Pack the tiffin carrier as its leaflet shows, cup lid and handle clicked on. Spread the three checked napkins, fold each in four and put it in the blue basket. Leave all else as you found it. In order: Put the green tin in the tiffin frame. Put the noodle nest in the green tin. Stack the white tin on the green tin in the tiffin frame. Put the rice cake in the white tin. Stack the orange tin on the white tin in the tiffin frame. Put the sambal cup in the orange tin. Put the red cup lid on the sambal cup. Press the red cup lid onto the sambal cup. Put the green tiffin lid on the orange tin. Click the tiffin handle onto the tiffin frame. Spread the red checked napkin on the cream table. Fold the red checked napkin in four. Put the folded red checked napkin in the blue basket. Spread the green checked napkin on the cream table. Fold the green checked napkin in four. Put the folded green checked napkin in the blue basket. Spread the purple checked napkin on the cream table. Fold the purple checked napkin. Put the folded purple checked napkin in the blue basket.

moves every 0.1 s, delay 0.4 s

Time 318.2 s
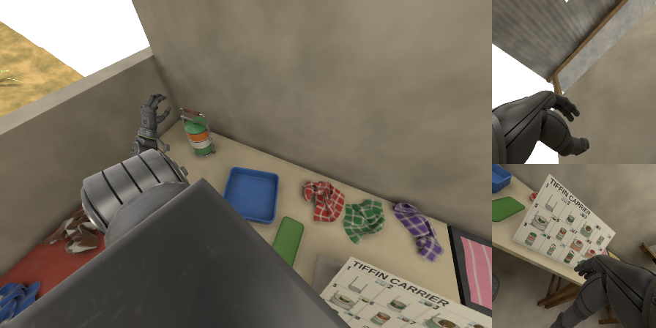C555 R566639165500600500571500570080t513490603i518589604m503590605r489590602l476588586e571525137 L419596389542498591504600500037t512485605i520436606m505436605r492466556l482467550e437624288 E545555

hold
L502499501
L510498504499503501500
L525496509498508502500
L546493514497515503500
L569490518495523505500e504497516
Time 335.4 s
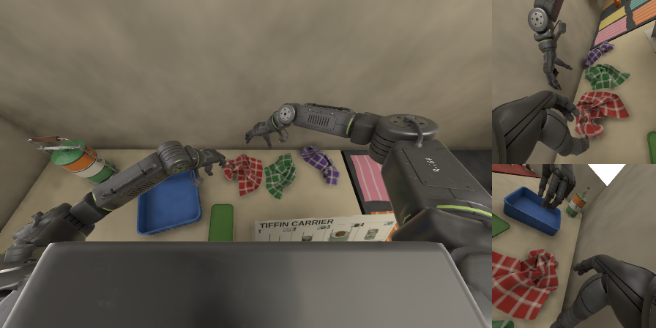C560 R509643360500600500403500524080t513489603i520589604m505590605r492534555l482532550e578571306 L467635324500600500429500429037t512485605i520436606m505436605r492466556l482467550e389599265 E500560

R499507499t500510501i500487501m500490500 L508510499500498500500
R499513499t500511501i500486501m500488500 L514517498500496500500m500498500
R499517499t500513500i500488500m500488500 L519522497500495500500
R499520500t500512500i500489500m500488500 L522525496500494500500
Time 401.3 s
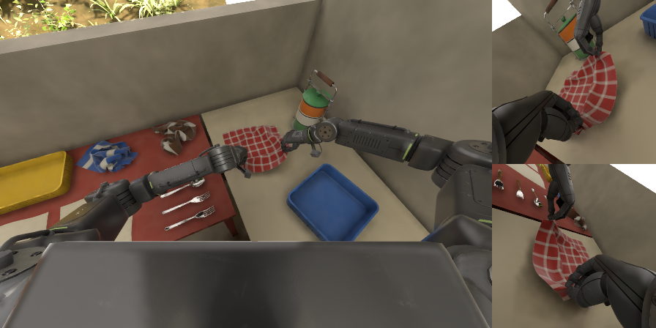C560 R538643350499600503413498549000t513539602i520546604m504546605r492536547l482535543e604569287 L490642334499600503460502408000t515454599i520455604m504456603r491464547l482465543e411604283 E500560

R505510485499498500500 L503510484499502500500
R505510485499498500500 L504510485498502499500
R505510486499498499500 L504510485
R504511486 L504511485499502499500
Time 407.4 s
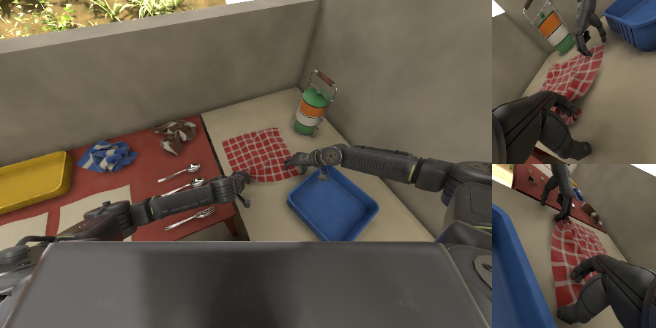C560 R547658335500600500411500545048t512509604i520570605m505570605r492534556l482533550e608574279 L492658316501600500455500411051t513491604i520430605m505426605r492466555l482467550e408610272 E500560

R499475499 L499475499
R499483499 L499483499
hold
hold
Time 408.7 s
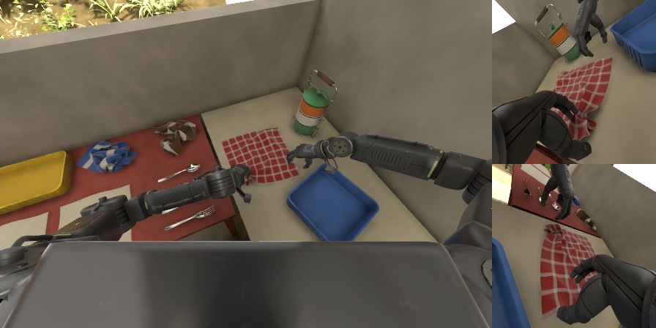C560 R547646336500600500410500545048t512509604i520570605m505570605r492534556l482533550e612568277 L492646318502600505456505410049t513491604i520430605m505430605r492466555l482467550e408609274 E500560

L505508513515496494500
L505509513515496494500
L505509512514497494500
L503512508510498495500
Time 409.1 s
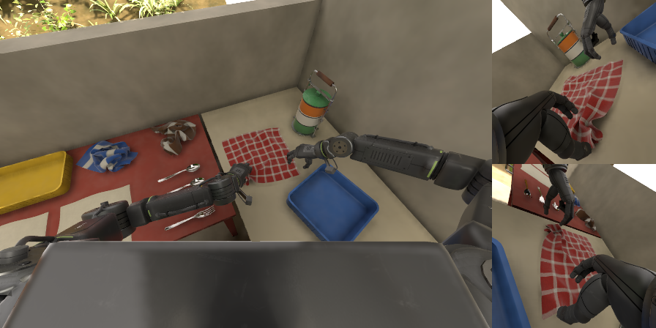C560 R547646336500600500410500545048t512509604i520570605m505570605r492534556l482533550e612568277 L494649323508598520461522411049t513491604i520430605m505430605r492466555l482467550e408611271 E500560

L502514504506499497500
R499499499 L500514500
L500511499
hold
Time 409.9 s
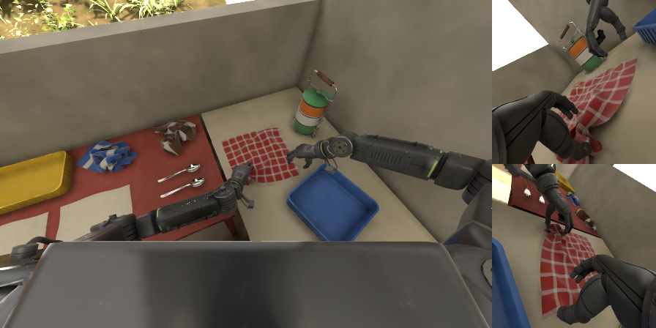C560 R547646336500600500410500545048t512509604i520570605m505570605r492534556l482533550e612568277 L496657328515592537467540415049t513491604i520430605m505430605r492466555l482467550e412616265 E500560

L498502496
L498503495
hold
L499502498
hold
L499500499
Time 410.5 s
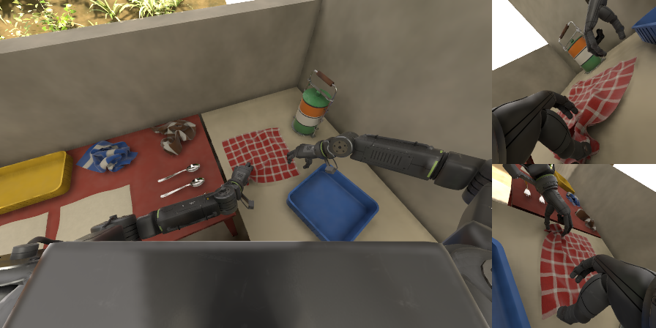C560 R547646336500600500410500545048t512509604i520570605m505570605r492534556l482533550e612568277 L496657327515592537467540415049t513491604i520430605m505430605r492466555l482467550e411616264 E500560

Lt500503500
L499500498
L499500495t500504500
L498500491
L498500489t500505500
L497500488
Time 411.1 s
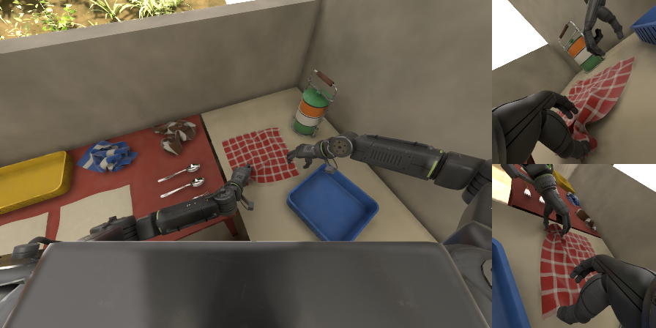C560 R547646336500600500410500545048t512509604i520570605m505570605r492534556l482533550e612568277 L496658327515592537467540415046t513489604i520430605m505430605r492466555l482467550e411616263 E500560

L498500489
L497501489t500504501
L498501489
L497501488t500504501
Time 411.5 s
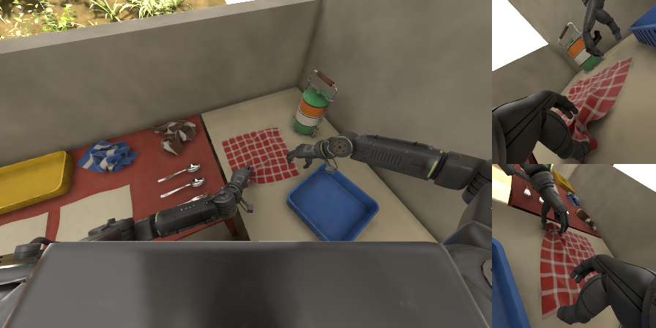C560 R547646336500600501410500545048t512509604i520570605m505570605r492534556l482533550e612568277 L495657324514592537467540415048t512490604i520430605m505430605r492466555l482467550e410616262 E500560

L497501488t500505500
L497501488t501506500
L498501488
L498501488t501507500
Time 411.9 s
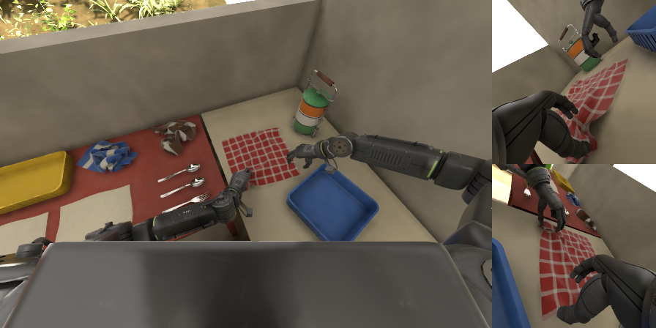C560 R547646336500600500410500545048t512509604i520570605m505570605r492534556l482533550e612568277 L495657321515592537467540415047t512489605i520430605m505430605r492466555l482467550e409616259 E500560

L498501488
L498500490t501507499
hold
hold
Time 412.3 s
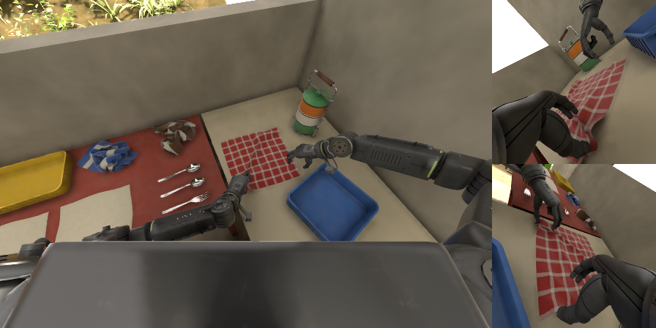C560 R547646336500600500410500545048t512509604i520570605m505570605r492534556l482533550e612568277 L494657317514592537467540415047t512490605i520430605m505430605r492466555l482467550e408616257 E500560

L499501498
hold
hold
L499498499t501503500
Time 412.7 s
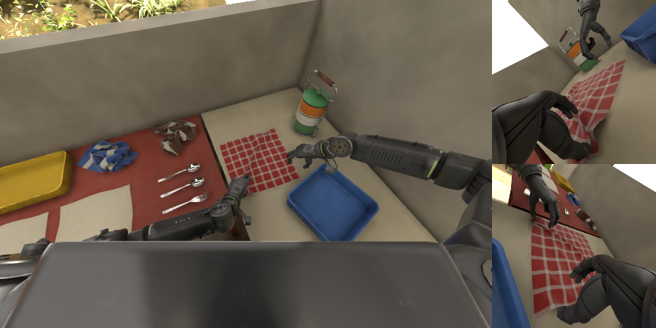C560 R547646336500600500410500545048t512509604i520570605m505570605r492534556l482533550e612568277 L494657315514592537467540415050t513493604i520430605m505430605r492466555l482467550e408617256 E500560

L499495498
L499491497501500499500
L499488497t500499501
L499486496t499497500
L499486497t499496500
L499487497
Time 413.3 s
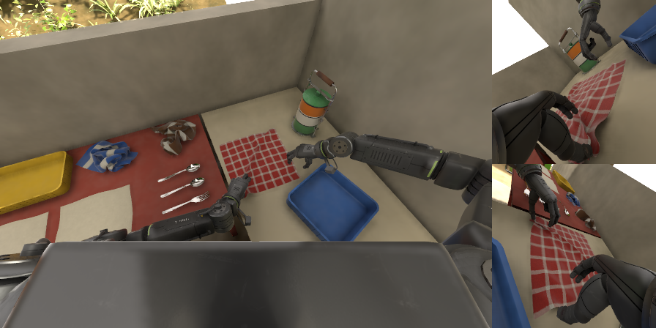C560 R547646336500600500410500545048t512509604i520570605m505570605r492534556l482533550e612568277 L494656315515592537467540415053t513495604i520430605m505430605r492466555l482467550e407616255 E500560

L499490498
L499493498
hold
hold
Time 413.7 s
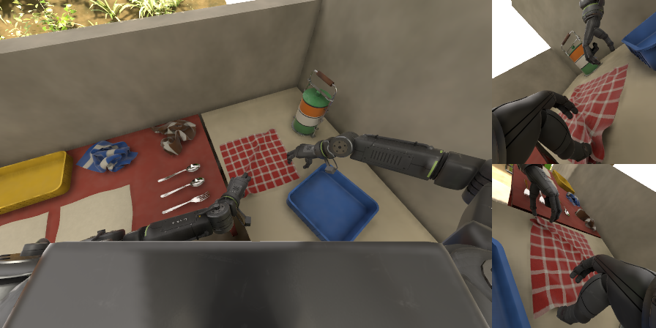C560 R547646336500600500410500545048t512509604i520570605m505570605r492534556l482533550e612568277 L494652314515591538467541415049t513492604i520430605m505430605r492466555l482467550e406616255 E500560

hold
L499500499499502501500t500497500i500503500m500503500
L499501499497504502500t500495500i500505500m500505500
L499502499493506504500t500495500i500505500m500505500
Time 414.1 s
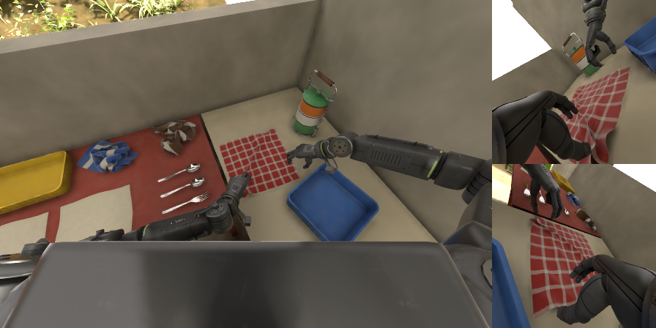C560 R547646336500600500410500545048t512509604i520570605m505570605r492534556l482533550e612568277 L493650314515591538467541415049t512491604i520430605m505430605r492466555l482467550e406616255 E500560

L499504499491508505500t500495500i500505500m500505500
L499504499489509506500t500496500i500505500m500505500
L499504499489509506500t500496500
L499504499489509506500t500496500m500503499
L498504499489509506500t501483496i499508498m500509497r500500498l500500499
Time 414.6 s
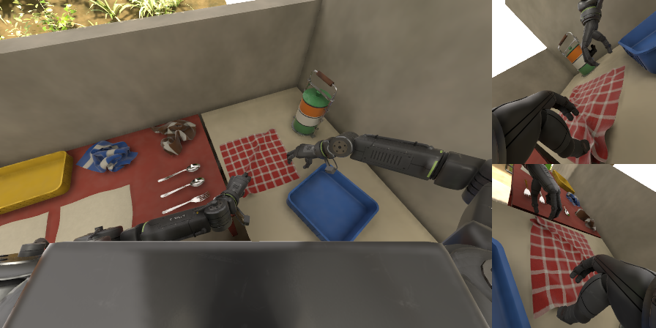C560 R547646336500600501410500545048t512509604i520570605m505570605r492534556l482533550e612568277 L493651313514594531461534415039t513486604i520435605m505435605r492466555l482467550e405614258 E500560

L498504499489510506500t500499500i500501500m500501500r500499500l500500501
L498504499489510506500m500498501r500500501e498488524
L499506499491508505500r500500501l500500501e500490521
L499507500493506504500
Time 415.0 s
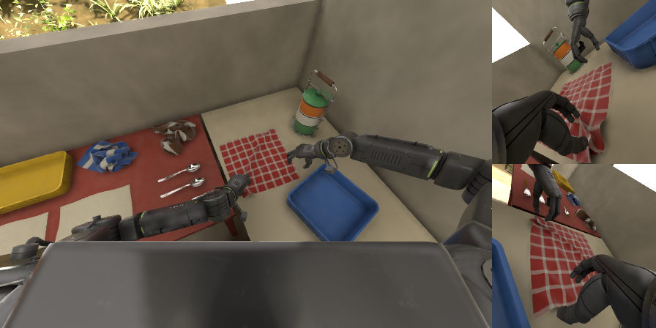C560 R547646336500600500410500545048t512509604i520570605m505570605r492534556l482533550e612568277 L493653313509598518450520416026t513479604i520441605m505441604r492466555l482467550e404611265 E500560

L499510499i500499500
L499510499498502501500
L499510499
L499508499
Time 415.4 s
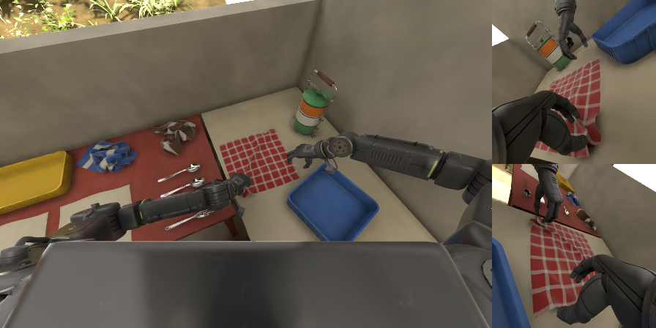C560 R547646336500600500410500545048t512509604i520570605m505570605r492534556l482533550e612568277 L493655312504600507441508420029t513481604i520440605m505440605r492466556l482467551e403608271 E500560

L500505499
hold
hold
hold
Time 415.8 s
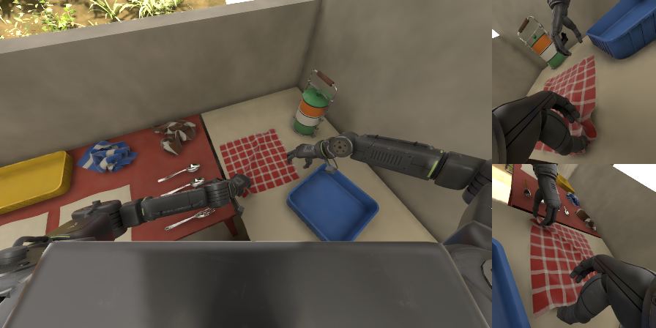C560 R547646336500600501410500545048t512509604i520570605m505570605r492534556l482533550e612568277 L493658312503600505439506421030t513482604i520439605m505439605r492466556l482467550e404608272 E500560

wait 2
L499502499
L499505499
L499506499
hold
L500503499
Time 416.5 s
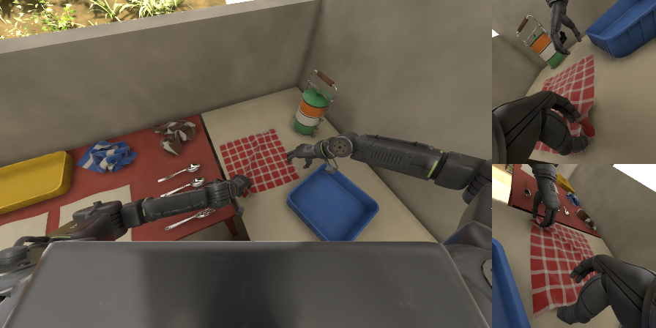C560 R547646336500600500410500545048t512509604i520570605m505570605r492534556l482533550e612568277 L493659312503600505439506421030t513482604i520439605m505439605r492466556l482467550e404608271 E500560

hold
L499502499
hold
hold
hold
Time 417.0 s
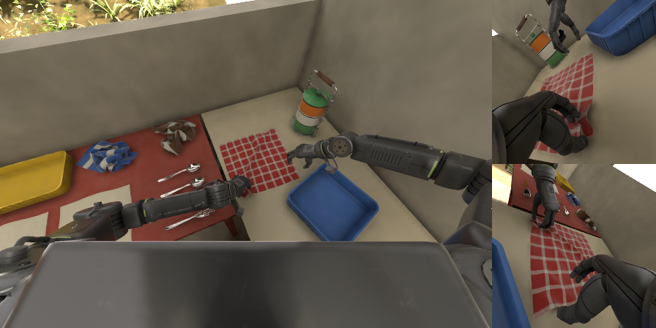C560 R547646336500600501410500545048t512509604i520570605m505570605r492534556l482533550e612568277 L493660312503600505439506421030t512482604i520439605m505439605r492466556l482467550e404609271 E500560

Lt501501501
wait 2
L500502499499500500500
L500501499497500502500
L500501499497500502500
hold
L499502499t501504500i500498500m500498500
Lt501505500
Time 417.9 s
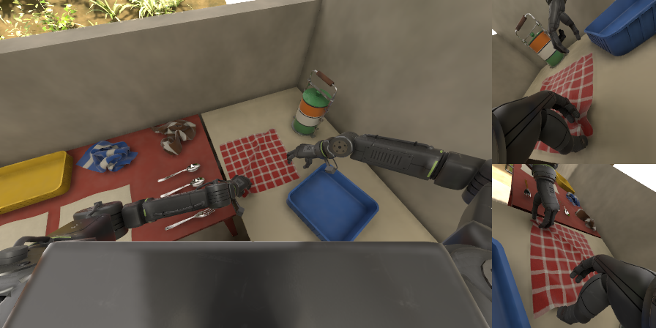C560 R547646336500600501410500545048t512509604i520570605m505570605r492534556l482533550e612568277 L493660312503600503439504421030t512481605i520439605m505439605r492466556l482467550e405609272 E500560

L498501498t501507500i500496500m500496500
L498501497t501507500
L498502497t500509500i500496500m500496500
L498502497
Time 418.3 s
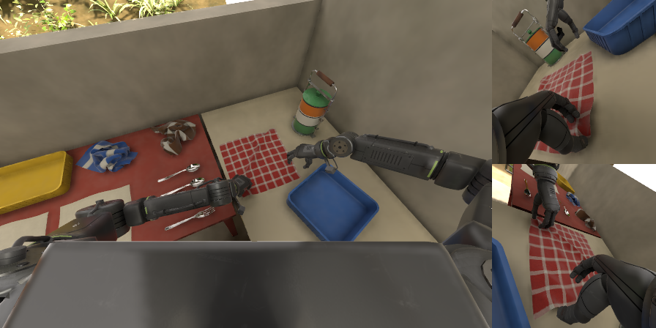C560 R547646336500600501410500545048t512509604i520570605m505570605r492534556l482533550e612568277 L493660312501600502439502421032t513482604i520438605m505438605r492466556l482467550e405609272 E500560

L498502497t500509500i500496500m500496500
L498502497t500509500
L498502497t500510500i500496500m500495500
L498502497t500509500
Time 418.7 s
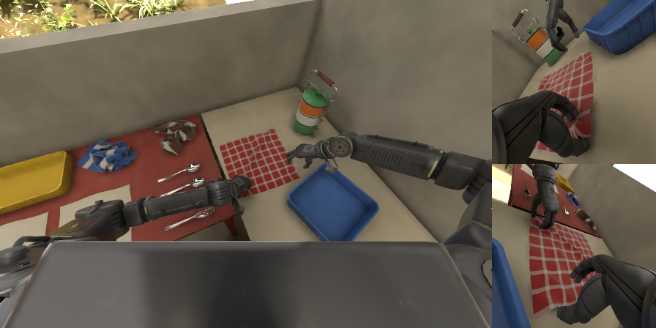C560 R547646336500600500410500545048t512509604i520570605m505570605r492534556l482533550e612568277 L492661312501600502439502421041t513487604i520434605m505434605r492466556l482467550e405609272 E500560

L497502497500500500500t500509500i500497500m500494500
L497502497m500495500
Lt499506499i500498500
Lm500497500
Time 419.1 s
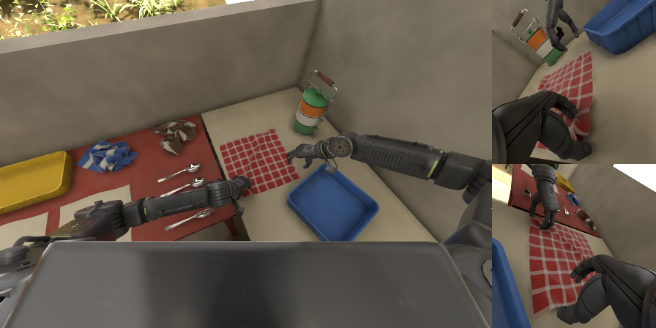C560 R547646336500600500410500545048t512509604i520570605m505570605r492534556l482533550e612568277 L492661311501600501439502421051t513494604i520430605m505430605r492466556l482467550e404609272 E500560

L499501498t499501499
Lt499499500
Lt499498501m500499501
Lt500497501m500500501
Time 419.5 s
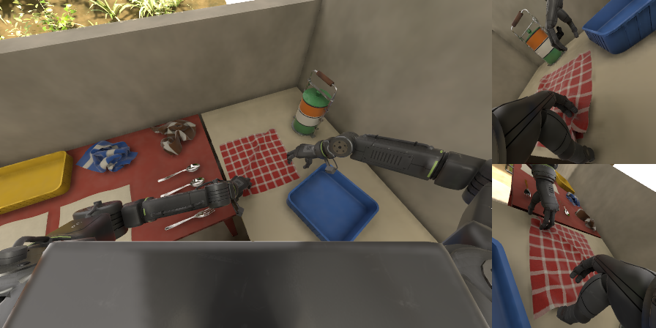C560 R547646336500600501410500545048t512509604i520570605m505570605r492534556l482533550e612568277 L491661311501600501439502421061t513500604i520427605m505426605r492466556l482467550e404608272 E500560

Lt500496501
Lt500495500
L499499499t500497500i500498500m500498500
L499497499500498500500
L499494499501496499500
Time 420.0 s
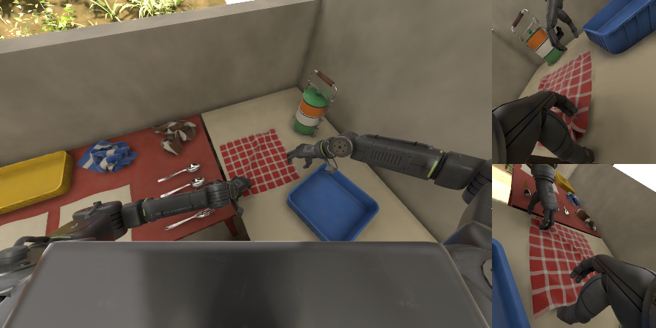C560 R547646336500600501410500545048t512509604i520570605m505570605r492534556l482533550e612568277 L491661311501600501439502421059t512498604i520427605m505426605r492466556l482467550e404609271 E500560

L500490499501495499500
L500489499501494499500m500501500
L500491499
hold
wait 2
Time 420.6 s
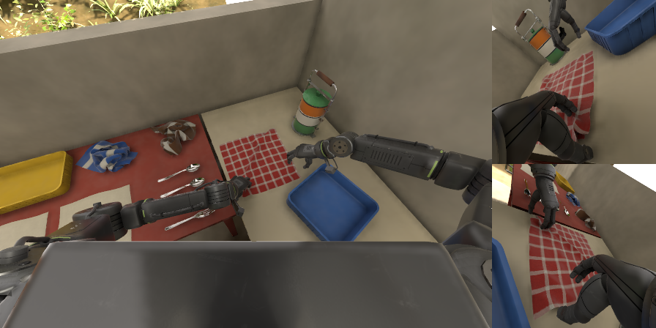C560 R547646336500600500410500545048t512509604i520570605m505570605r492534556l482533550e612568277 L491659311502600502443503418059t512496604i520425605m505424605r492466556l482467550e404609270 E500560

L500500500t500497500i500503500m500503500
L500499501t500495500i500506500m500508500
L501499503t500495500m500505500
L501499505t500495500i500505500m500505500
L502499507501500500500t500495500i500505500m500504500
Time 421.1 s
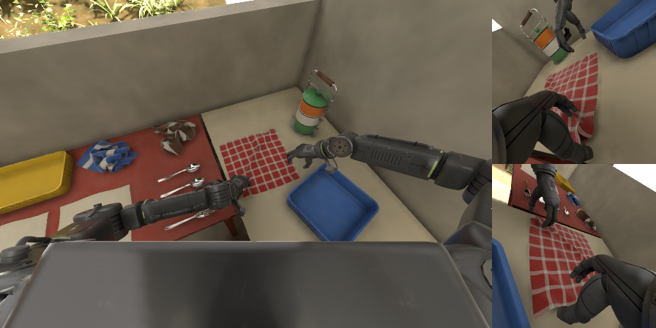C560 R547646336500600500410500545048t512509604i520570605m505570605r492534556l482533550e612568277 L491657311502600502445503416059t512496604i520425605m505425605r492466556l482467550e404609270 E500560

L502499507t500495500
L502498507t501489499i499505500m500505499r500500499l500500499
L502499506t500499500i500501500m500501500r500499500
L501501504t500501500r500500501
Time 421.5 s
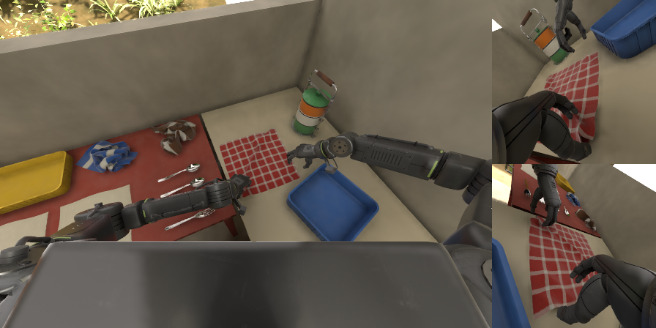C560 R547646336500600500410500545048t512509604i520570605m505570605r492534556l482533550e612568277 L492657312502600502445503417046t513490604i520432605m505432605r492466556l482467550e405609271 E500560

L500505501r500500501
L499507500
L499507499
L500506499
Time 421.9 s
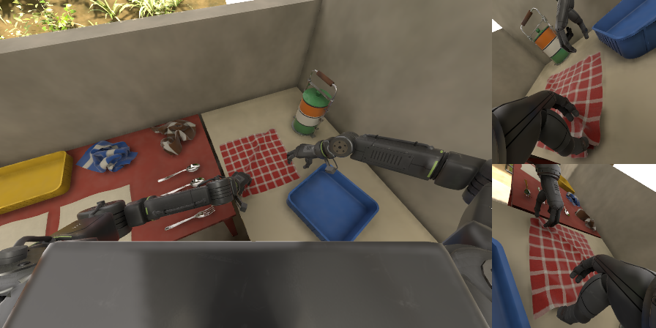C560 R547646336500600500410500545048t512509604i520570605m505570605r492534556l482533550e612568277 L493657315502600503445504417036t513484604i520436605m505436605r492466555l482467550e406609272 E500560

L500505499
hold
hold
hold
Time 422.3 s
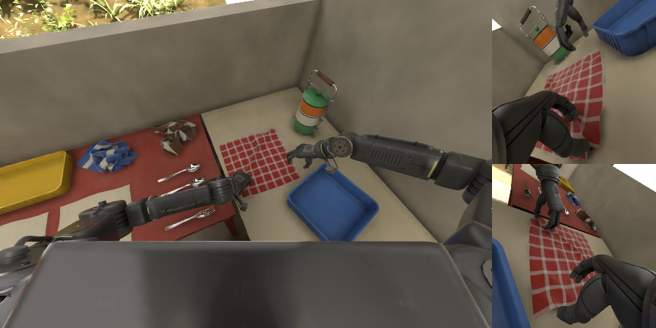C560 R547646336500600500410500545048t512509604i520570605m505570605r492534556l482533550e612568277 L493659315502600503445504417039t513487604i520435605m505435605r492466556l482467550e407610272 E500560

hold
L499501499
L499502499
L499503499
L499503499
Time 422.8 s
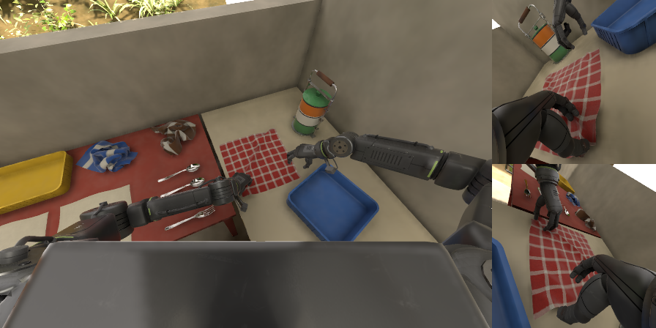C560 R547646336500600500410500545048t512509604i520570605m505570605r492534556l482533550e612568277 L493660315502600503445504417039t513487604i520435605m505435605r492466556l482467550e407610272 E500560

hold
Lt500500501
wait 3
L499503500500500500500
L499503500499500501500t500501500
hold
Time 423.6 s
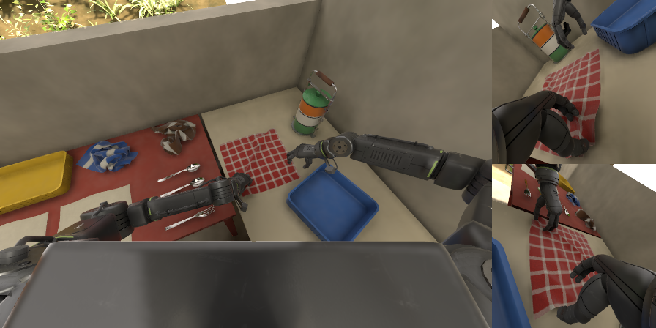C560 R547646336500600501410500545048t512509604i520570605m505570605r492534556l482533550e612568277 L493660315502600503445503417039t512486605i520435605m505435605r492466556l482467550e407610272 E500560

L499502499499500501500
Lt500503500i500498500m500498500
L498502499
L498503499t500504500i500498500m500498500
hold
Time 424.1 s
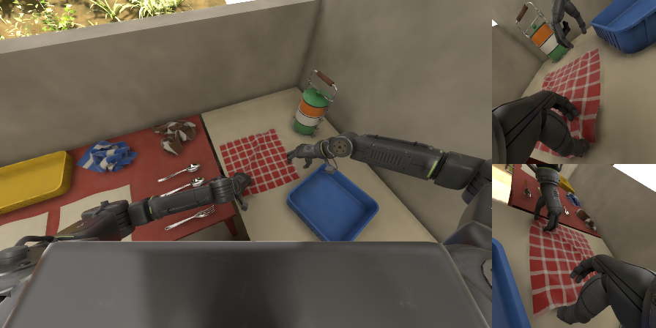C560 R547646336500600500410500545048t512509604i520570605m505570605r492534556l482533550e612568277 L493660315501600501445502417039t512486605i520435605m505435605r492466556l482467550e408610273 E500560

L498503498t501506500i500497500m500498500
Lt501507500m500498500
L498503498t501507500
Lt501507500
L498503498t501509500i500498500m500497500
L497503498
Lt501508500m500498500
hold
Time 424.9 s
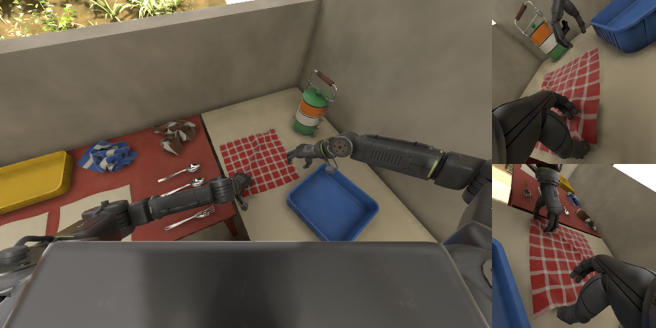C560 R547646336500600500410500545048t512509604i520570605m505570605r492534556l482533550e612568277 L493661315500600501445501417046t512490604i520431605m505431605r492466556l482467550e408610272 E500560

L498503498t500508500i500498500m500498500
Lm500497500
L497503497t500508500i500496500m500495500
Lt500507500
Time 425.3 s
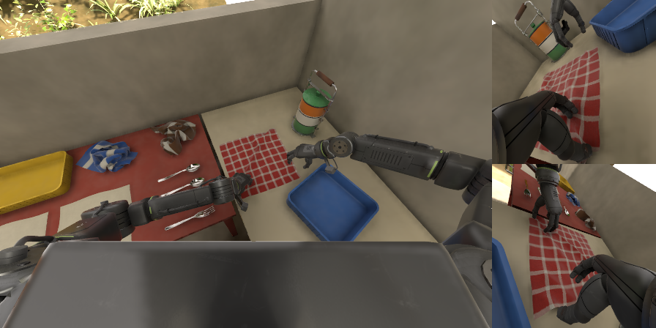C560 R547646336500600501410500545048t512509604i520570605m505570605r492534556l482533550e612568277 L493661315500600501445501417053t513494604i520429605m505429605r492466556l482467550e407610272 E500560

Lm500498500
Lt501504500
L498503498t501505500i500498500m500498500
Lt501504500
hold
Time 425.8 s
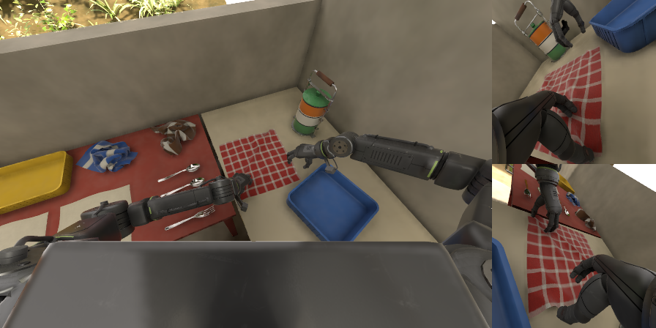C560 R547646336500600501410500545048t512509604i520570605m505570605r492534556l482533550e611568277 L493661314500600501445501417062t512500604i520425605m505425605r492466556l482467550e407610272 E500560

L498503498t501501500i500502500m500502500
Lt501488501i499507500m500507500r500500498
Lt501476500i499512500m500512499l501500498
L498503498t502470498i499513499m500513498r500500497
